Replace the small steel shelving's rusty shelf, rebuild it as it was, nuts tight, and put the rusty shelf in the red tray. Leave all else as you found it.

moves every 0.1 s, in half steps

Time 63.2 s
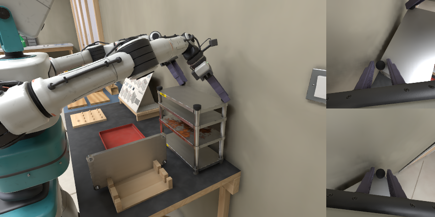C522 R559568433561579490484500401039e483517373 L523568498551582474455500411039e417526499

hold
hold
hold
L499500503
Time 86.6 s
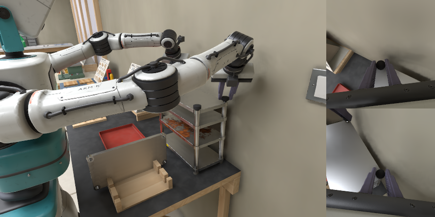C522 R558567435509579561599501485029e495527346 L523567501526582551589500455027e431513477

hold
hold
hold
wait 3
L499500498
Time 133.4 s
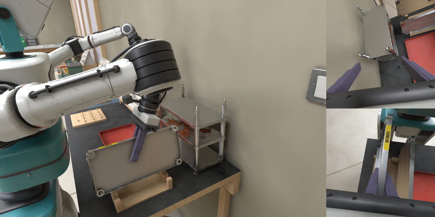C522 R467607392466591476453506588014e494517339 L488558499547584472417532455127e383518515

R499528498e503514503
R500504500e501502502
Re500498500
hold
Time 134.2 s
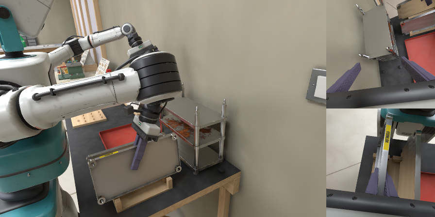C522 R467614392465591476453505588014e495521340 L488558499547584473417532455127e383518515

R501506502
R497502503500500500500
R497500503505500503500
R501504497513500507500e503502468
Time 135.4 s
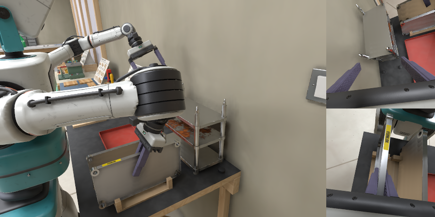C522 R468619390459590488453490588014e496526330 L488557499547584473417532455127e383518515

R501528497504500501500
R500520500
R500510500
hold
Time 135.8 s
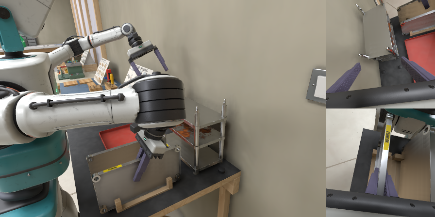C522 R468624390458590489453489588014e496529330 L488557499547584473417532455127e383518515

R502498499
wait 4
R500500500500500500526
hold
hold
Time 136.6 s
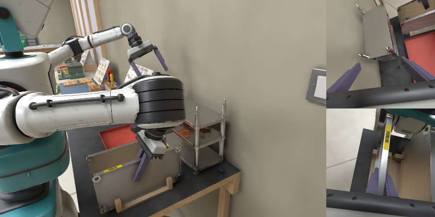C522 R468624390458590489453489588014e496529330 L488557499547584473417532455127e383518515

hold
hold
hold
R505488503 L502502493502498506472
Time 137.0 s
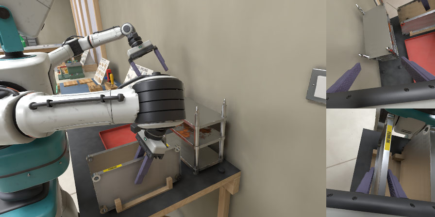C522 R468624390458590489453489588040e496529330 L488558499547584472417532455127e383518515

R516464505e497478499 L507506481507498517500
R531436507e496464499 L510506472512496524460
R541416510e494460495 L511506467514496525460
R539414511e494464500 L509506468517496526460
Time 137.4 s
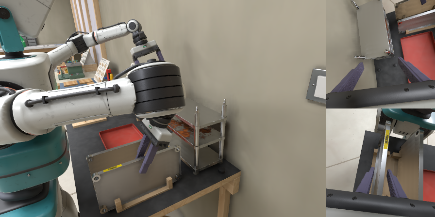C522 R475611391458590489453489588040e496523329 L490559493534592480413522455097e393513511

R532428509 L511506467515496527460
R533438519505500494500 L511506467515496527460
R542442539511502482500 L509506468515496527460
R547446557509512476500e490460516 L505510475515496527464
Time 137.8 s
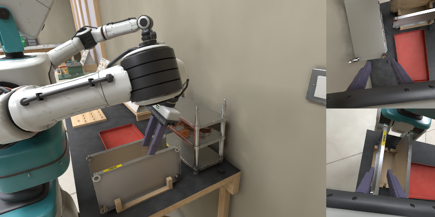C522 R483596396464593493453488588040e494516329 L492560486514599492411509454051e408508500

R547452565503532476500e489456531 L503516482515496527500
R548460567497554478497e488462535 L501514491510496520500
R547466565494570481500e486466536 L499508496505498509500
R545470564495578485500e485468540 L498502501
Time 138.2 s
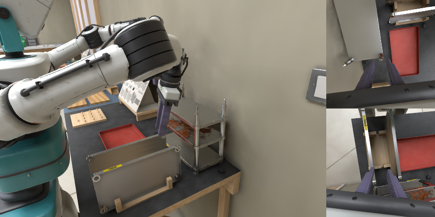C522 R494586411479598502488495599038e492508337 L492563483500600500412500452036e418507491

R545474564498582486500e483470541
R544480562499582490500e483474541
R544482562501584491500e484480543
R544486562504584492500e484484543
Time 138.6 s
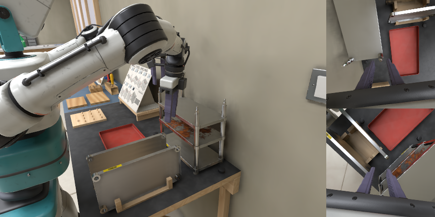C522 R504581424491599510549496587037e488502347 L492563483500600500412500453036e418507491

R542488560505584494500e481486546
R542490560508586498500e483490545
R542492560510586499500e490506541
R542496560513584500500e492514540
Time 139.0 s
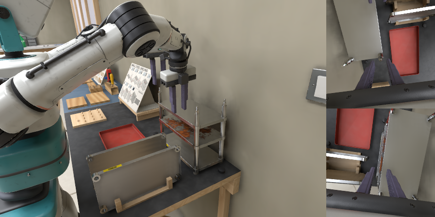C522 R513579438502599517592491539037e485501357 L492563483500600500412500453036e418507491

R540498561513584500500e488516543
R539496563515584502500e490522543
R537498564520584504500e489522545
R536498562521580506500e479516548
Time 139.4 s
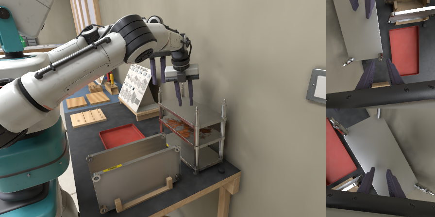C522 R522578452513596523596493475037e482506368 L492563483500600500412500453036e418507491

R529496560521572506500e483522545
R520496544516552503500e492526530
R508498520e495512512
R501500504502504499500
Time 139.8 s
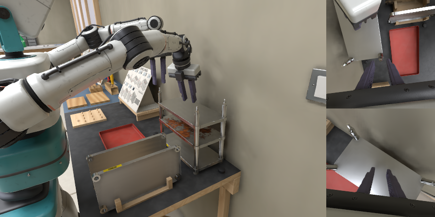C522 R526578461520594527580500440037e480511375 L492563484500600500412500453036e418507491

hold
hold
R502512499 L501510497
R502524499 L501524497
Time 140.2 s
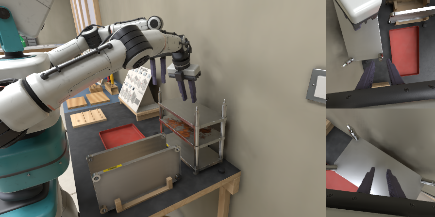C522 R526579461520594527580500440037e480511375 L492564483500600500412500453036e418507491

R500532500 L502542499
R500532500 L500556500
R501530502502500499500 L500562500e499520511
R503524501 L500560500
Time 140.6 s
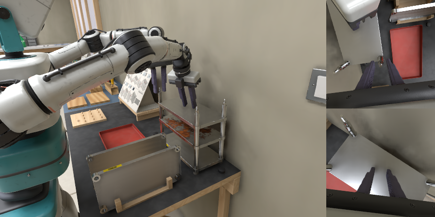C522 R527586461520594528580500440037e481513374 L492575483500600500412500453036e418512494

R503522501 L500550500
R501528502 L501540502
R501530502 L503524501
L504510501
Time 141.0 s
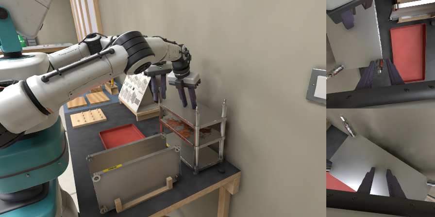C522 R527586461522593529580500440036e482514374 L491583483500600500412500453036e418515495

hold
L505502503501500502464
hold
hold
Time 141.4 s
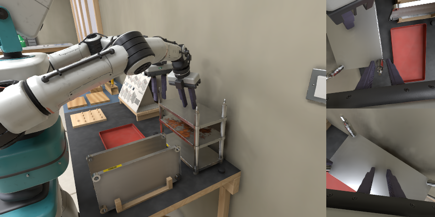C522 R527586461521593529580500440036e482514374 L492583483500600500412500453036e418515495

hold
hold
hold
L500500500
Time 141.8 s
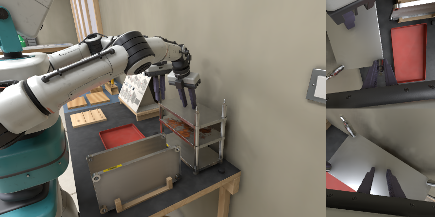C522 R527586461521593528580500440036e482514374 L492583483500600500412500452018e418515495

L500490500
L500476500
L500464500
L501472502
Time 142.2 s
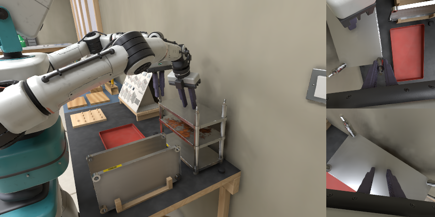C522 R527586461521593529580500440036e481514374 L491578483500600500412500453018e418514494

L505486503
hold
hold
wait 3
L506504505
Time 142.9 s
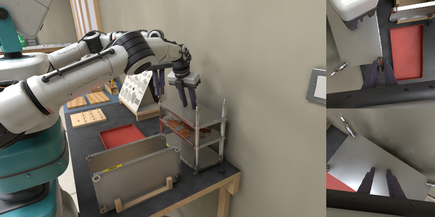C522 R527586461521593529580500440036e481514374 L492577483500600500412500453018e418513494

L506506506
L506506505
hold
hold
L494504521
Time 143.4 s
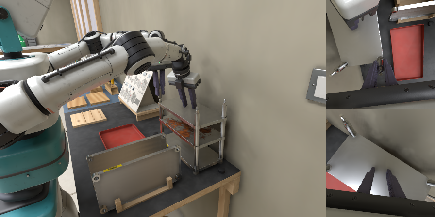C522 R527586461521593529580500440036e481514374 L492577483500600500412500453018e418513494

L483510539e476498522
L473538554e466508533
L469568562e464524538
L470586560
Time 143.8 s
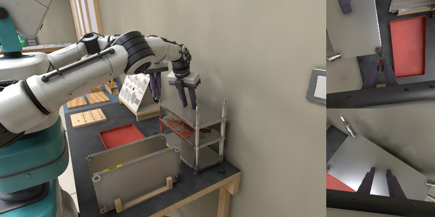C522 R527586461522593529580500440036e482514374 L486585494500600500412500453018e412516501

L474590552
L479594546
L481598541e483538518
L484600536
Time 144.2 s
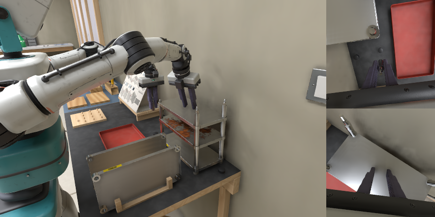C522 R527586461521593529580500440036e481514374 L480605504500600500412500453018e407525506

L486602529
L493606523
L497604516e507546496
L499588509
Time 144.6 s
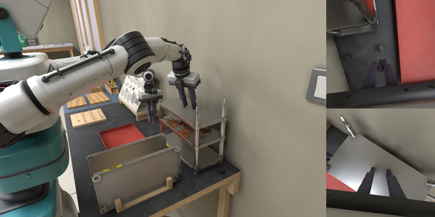C522 R527586461521593529580500440036e481514374 L478628509499600500412499453018e408536507

L501572504
L503554503
L503540501
L503526501
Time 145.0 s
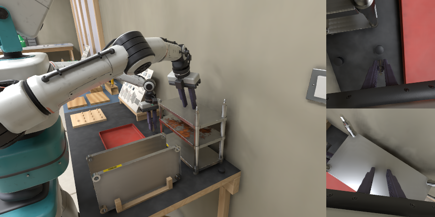C522 R527586461521593529580500440036e481514374 L478640509500600500412500453018e409543505

L503516501500500500516
L503508501
L503506501
hold
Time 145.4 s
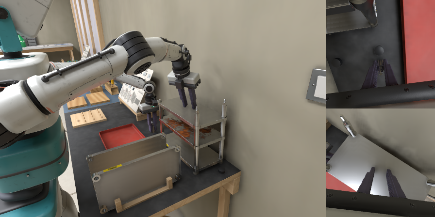C522 R527586461521593529580500440036e481514374 L478642509500600500412500453018e410544505

hold
hold
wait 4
L501504502
hold
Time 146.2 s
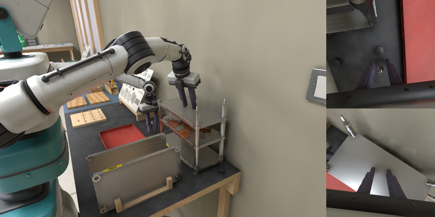C522 R527586461521593529580500440036e481514374 L477642509500600500412500453034e409544505

hold
hold
L503484501
L503464501
L503444501e490464509
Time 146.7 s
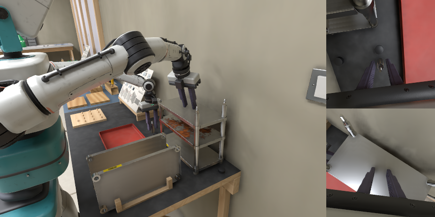C522 R527586461521593529580500440036e481514374 L477637509500600500412500453034e408542506

L503434501e490456509
L503442501
L504452499498498501500
L510446499494486495500
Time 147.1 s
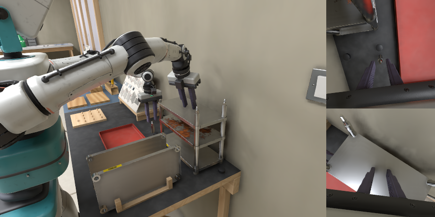C522 R527586461521593529580500440036e481514374 L477624509500600500412501452034e406534508

L518434498493474490500
L528428495492468488500
L537428493490468488500e494468500
L545430490490468487500
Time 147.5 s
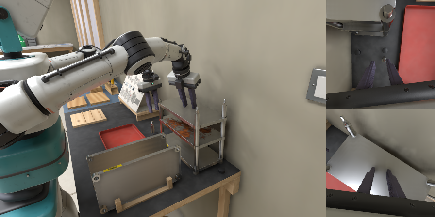C522 R527586461521593529580500440036e481514374 L483608508510599495425505434034e402527509

L551430488491468486500
L553432488492468488500
L554432485490468488500
L554434485491466486500e511472488
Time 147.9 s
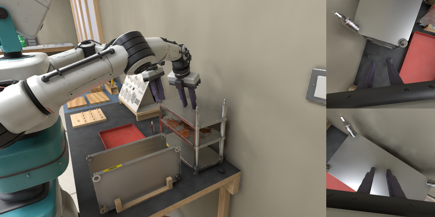C522 R527586461521593529580500440036e481514374 L493591504522597493445506417034e404522508

L555436487491466486500e510470486
L553436488491468486500e510472486
L555438487491468486500
L553442490493468485500
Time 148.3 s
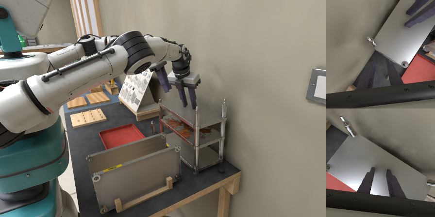C522 R527586461522593529580500440036e481514374 L505576501534594494469505405034e407516504

L555446493493468485500
L560452496493468485500
L564460497493468485500
L565472501494470487500
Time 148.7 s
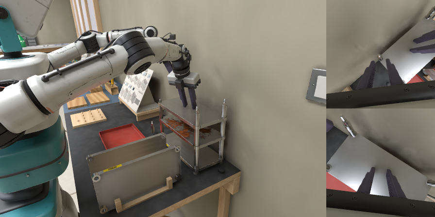C522 R527586461521593529580500440036e482514374 L517564499545589499494502400034e412513499

L560482504496476489500
L537494505498486494500
hold
L506504505
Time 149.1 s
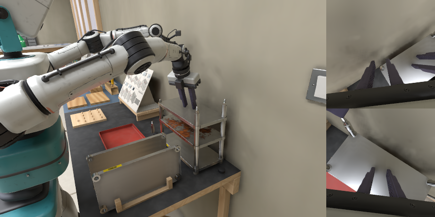C522 R527586461521593529580500440036e481514374 L524561499549587503506500400034e417513495

hold
hold
hold
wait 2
L506506505
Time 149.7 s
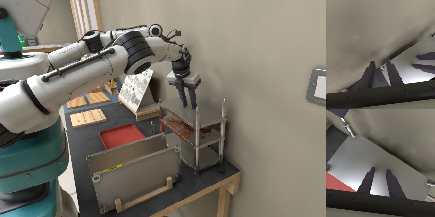C522 R527586461521593529580500440036e481514374 L525561499550587503506500400034e417513495

hold
hold
hold
L503514503e496496501
L505526503
